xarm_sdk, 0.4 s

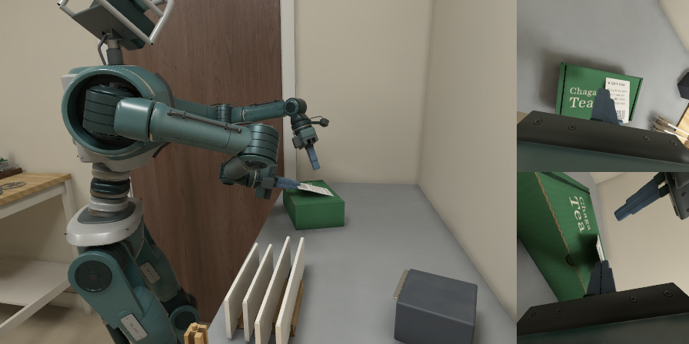R 503 15 114, 96 -9 -25, 25 -2 97, 0. L 592 82 151, 22 -36 -91, -11 -93 34, 0. Base. Camera 219 -963 434, 16 95 -26, 98 -18 -4
right.set_servo_cartesian([502.8, 14.9, 114.0, 104.7, 0.1, 84.9])
right.set_gripper_position(0)
left.set_servo_cartesian([591.9, 82.1, 151.2, 159.2, -14.2, -1.6])
left.set_gripper_position(0)
base.move(0.0, 0.0, 0.0)

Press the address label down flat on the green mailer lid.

right.set_servo_cartesian([500.0, 15.1, 99.8, 104.7, 0.1, 84.9])
right.set_gripper_position(3)
left.set_servo_cartesian([585.4, 48.7, 133.9, 159.0, -14.2, -1.7])
left.set_gripper_position(4)
